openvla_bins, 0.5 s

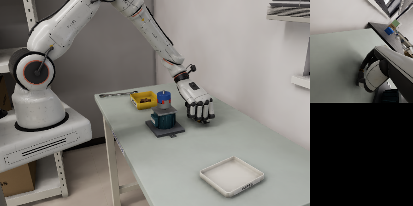R 189 85 1168, 4 93 35, 64 24 -73, 1, tips 24 49 154, 26 82 155, 9 62 100, -14 57 89, -30 56 80. Camera 1314, -4 -93 -37

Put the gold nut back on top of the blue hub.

128 111 122 128 125 127 0 128 129 128 129 126 128 128 128 123 128 129 123 127 129 125
